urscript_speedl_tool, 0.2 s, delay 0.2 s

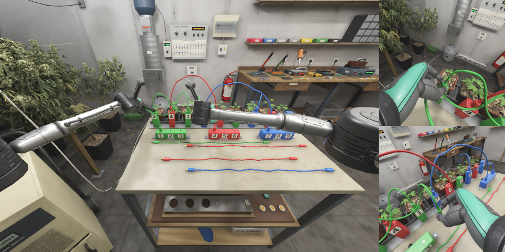R 46 304 510, -37 69 63, 85 -3 53, 1, tips 15 36 124, 16 60 125, 6 45 62, -10 43 56, -22 42 50. L -200 327 618, 55 67 50, 69 -1 -73, 0, tips 14 -37 124, 16 -59 125, 7 -45 63, -10 -43 56, -22 -42 51. Base. Head 0 28. Camera 450, 0 58 81, 100 0 0

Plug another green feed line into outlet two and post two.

speedl(in_tool([0.000, 0.000, 0.000, 0.00, 0.00, 0.00]), a=5) # right
rq_move(255) # right
set_thumb([0.000, 0.000, 0.000]) # right
set_index([0.000, 0.000, 0.000]) # right
set_middle([0.000, 0.000, 0.000]) # right
set_ring([0.000, 0.000, 0.000]) # right
set_little([0.000, 0.000, 0.000]) # right
speedl(in_tool([0.000, 0.000, 0.000, 0.00, 0.00, 0.00]), a=5) # left
rq_move(255) # left
set_thumb([-0.007, 0.027, 0.023]) # left
set_index([-0.008, -0.021, 0.022]) # left
set_middle([0.000, 0.000, 0.000]) # left
set_ring([0.000, 0.000, 0.000]) # left
set_little([0.000, 0.000, 0.000]) # left
set_base([0.000, 0.000, 0.00])
set_head([0.00, 0.00])
